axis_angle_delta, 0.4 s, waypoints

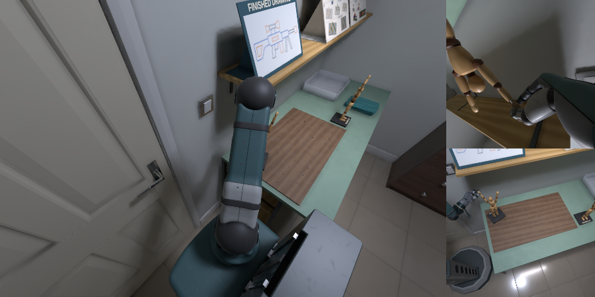R 313 -443 357, -8 -90 42, 99 -12 -7, 2, tips 17 34 124, 17 57 125, 7 45 63. Base. Head -46 49. Camera -5 117 874, 46 -47 -75, -72 -70 0

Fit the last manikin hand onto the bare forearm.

position: -0.1 -0.1 -0.4; rotation: -0.17 0.14 0.98 0.1; gripper: 0.0; thumb: 0.1 0.9 -0.3; index: 0.1 -1.0 -0.3; middle: 0.0 0.0 0.0
base: 0.0 0.0 0.0
head: 0.1 0.0
